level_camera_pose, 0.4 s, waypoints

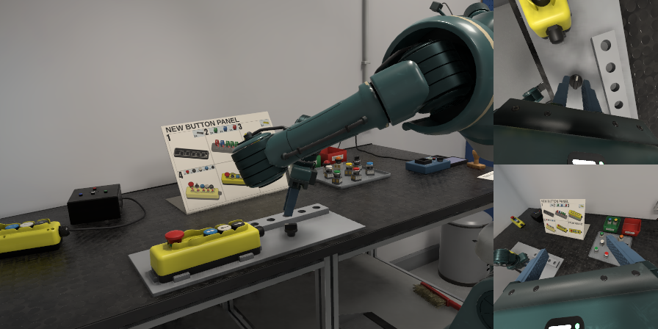R 454 24 1269, -78 44 44, 50 1 87, 110. L 82 373 1011, -28 96 0, 3 1 100, 24. Base. Camera 459, -2 24 97, 100 7 0
R614506567422544544550501587110 L520593503472596500503501600024 B500500500

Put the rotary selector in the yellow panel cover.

L522596504471596500499500600024
